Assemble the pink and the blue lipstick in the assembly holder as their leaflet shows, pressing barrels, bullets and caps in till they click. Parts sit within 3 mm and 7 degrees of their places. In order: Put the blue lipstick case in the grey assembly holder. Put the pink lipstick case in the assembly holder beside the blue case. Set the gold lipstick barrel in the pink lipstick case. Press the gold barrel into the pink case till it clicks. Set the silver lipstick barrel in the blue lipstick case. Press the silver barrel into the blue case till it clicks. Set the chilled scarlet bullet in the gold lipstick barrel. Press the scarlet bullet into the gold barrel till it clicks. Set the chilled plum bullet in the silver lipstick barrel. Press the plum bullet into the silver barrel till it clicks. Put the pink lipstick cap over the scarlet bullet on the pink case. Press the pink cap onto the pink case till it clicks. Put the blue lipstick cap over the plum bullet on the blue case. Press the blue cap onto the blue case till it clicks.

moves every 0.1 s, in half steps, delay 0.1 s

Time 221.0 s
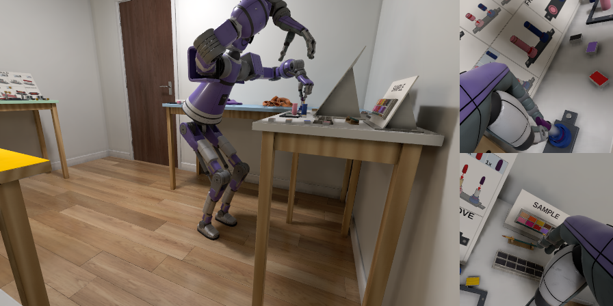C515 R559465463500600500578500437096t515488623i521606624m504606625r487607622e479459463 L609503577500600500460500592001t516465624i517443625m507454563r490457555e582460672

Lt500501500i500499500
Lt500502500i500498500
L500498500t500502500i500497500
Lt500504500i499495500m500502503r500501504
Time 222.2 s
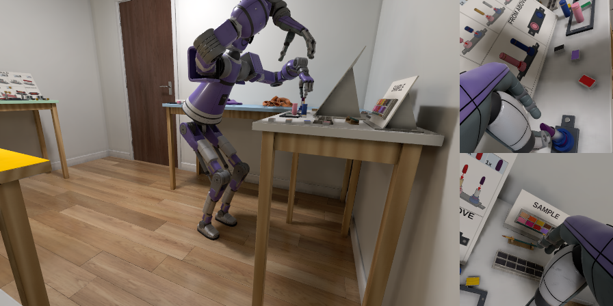C515 R559465463500600500578500437096t515488623i521606624m504606625r487607622e479459463 L609499576500600500483500599010t516471624i515435626m507456571r490460566e586472667

L498498500500506500500m499500502
Lm500500502
hold
Lt499498500i500504500m500500501
Lt500496500i501506500
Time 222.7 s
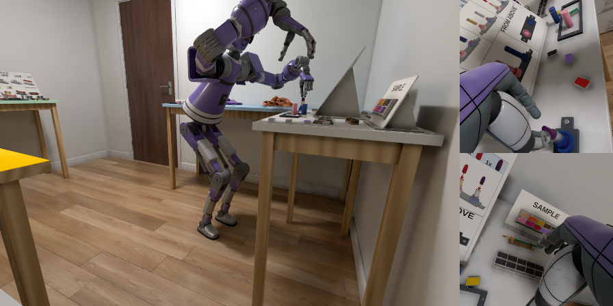C515 R559465463500600500578500437096t515488623i521606624m504606625r487607622e479459463 L609498575500600501490499599010t515471624i515435626m506456574r490460566e587474666

Lt500496500i501506500
Lt500497501i501506500
Lt500497500i501506500
Lt500496500i501506500
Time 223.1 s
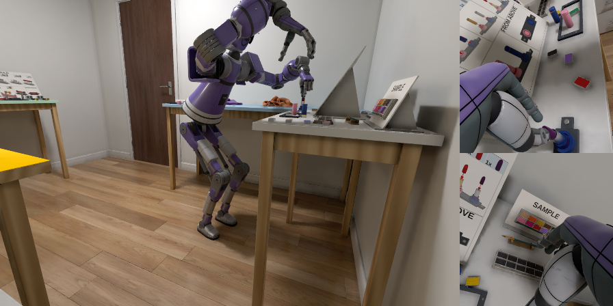C515 R559465463500600500578500437096t515488623i521606624m504606625r487607622e479459463 L609498575500600500490500599002t515467625i516443626m506456574r490460566e587474666

Lt500495500i501506500
Lt499495500i500504499
Lt500495500
L502504500t500494500
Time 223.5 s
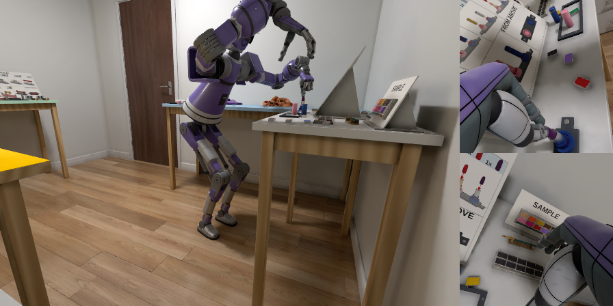C515 R559465463500600500578500437096t515488623i521606624m504606625r487607622e479459463 L609498575500600501490499599000t515462625i517449625m506456574r490460566e587474666

L502510500t500495499i500502500
L502514500t500497499i500501500
L500514500t501493497i502509497m500500498r500500498
L500518502t501494498m500500497r500500497
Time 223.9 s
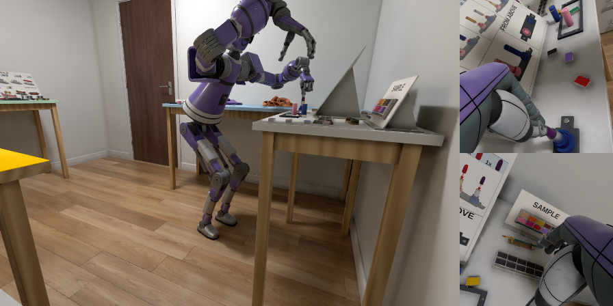C515 R559465463500600500578500437096t515488623i521606624m504606625r487607622e479459463 L609499575500600500490500599000t515460625i517449625m506456574r490460566e587474666

L500522502m500500497
L500528502m500500497r500500497
L500532504
L500534504502500502500m500500497r500499497
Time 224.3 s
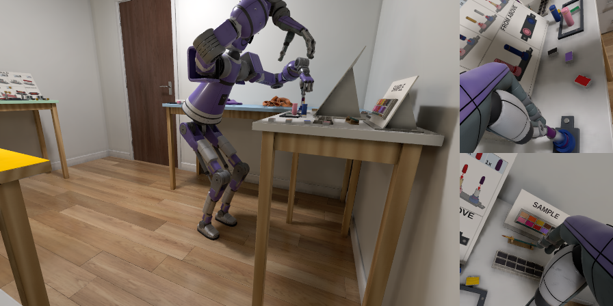C515 R559465463500600500578500437096t515488623i521606624m504606625r487607622e479459463 L609499575501600499489501599000t515460624i518450625m506456570r490460562e586473667

L500532502
hold
hold
L500532502t502493498m500499499
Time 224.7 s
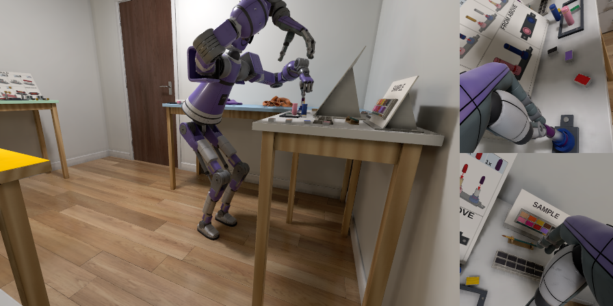C515 R559465463500600500578500437096t515488623i521606624m504606625r487607622e479459463 L609500576501600499489501599000t514460624i518449626m506456568r490459559e586472668

L500534502
hold
L500534500
hold
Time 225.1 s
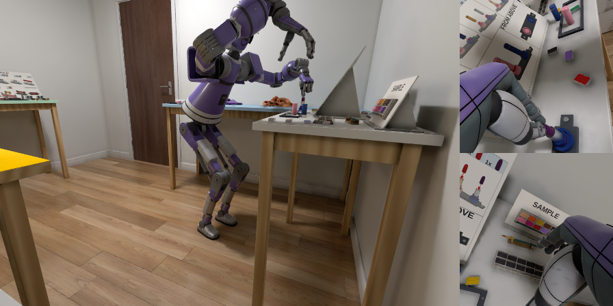C515 R559465463500600500578500437096t515488623i521606624m504606625r487607622e479459463 L609500576501600499489501599000t513460624i518448626m506455567r490459559e586472668

hold
L500520500t502495499i501508497
L500506498t501498499i500503499
L502502498t500501500i500499500
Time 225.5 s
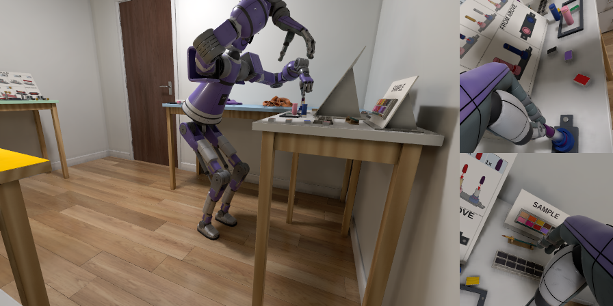C515 R559465463500600500578500437096t515488623i521606624m504606625r487607622e479459463 L609500575501600500489500599000t513461624i518449626m506455567r490459559e586473667

L500500500t500501500i500498501
L500500500t500501500i500496501
L500496500t500502500i500496501
L499480504t500506500i499491500m500500501r500500501
